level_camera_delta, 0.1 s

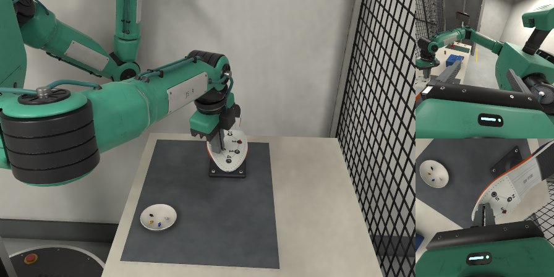R 16 541 762, 11 98 18, 51 -21 83, 4. L -258 231 1038, -18 7 -98, -98 -11 17, 110. Camera 713, -1 56 83, 100 1 0

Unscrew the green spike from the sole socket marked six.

R499500501494445490496 L500499500500500500500
